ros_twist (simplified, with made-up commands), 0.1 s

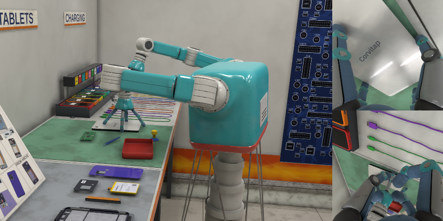R 545 -148 955, 18 34 -92, -97 24 -11, 6, tips 0 0 123, 19 0 91, 0 19 91, -19 0 91. L 473 43 815, 0 0 -100, 34 -94 0, 121, tips 0 67 124, 88 0 115, 0 -67 124, -87 0 116. Base. Camera -283 1464 1303, 35 -90 -25, -93 -38 4

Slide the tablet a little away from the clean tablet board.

right_twist: {linear: {x: 0.000, y: 0.000, z: 0.000}, angular: {x: 0.00, y: 0.00, z: 0.00}}
right_gripper: {position: 0.006}
right_thumb: {thumb_x: 0.000, thumb_y: 0.000, thumb_z: 0.000}
right_index: {index_x: 0.000, index_y: 0.000, index_z: 0.000}
right_middle: {middle_x: 0.000, middle_y: 0.000, middle_z: 0.000}
right_ring: {ring_x: 0.000, ring_y: 0.000, ring_z: 0.000}
left_twist: {linear: {x: -0.069, y: -0.018, z: 0.002}, angular: {x: 0.00, y: 0.00, z: 0.00}}
left_gripper: {position: 0.106}
left_thumb: {thumb_x: 0.000, thumb_y: 0.000, thumb_z: 0.000}
left_index: {index_x: 0.000, index_y: 0.000, index_z: 0.000}
left_middle: {middle_x: 0.000, middle_y: 0.000, middle_z: 0.000}
left_ring: {ring_x: 0.010, ring_y: 0.000, ring_z: -0.003}
cmd_vel: {linear: {x: 0.000, y: 0.000}, angular: {z: 0.00}}
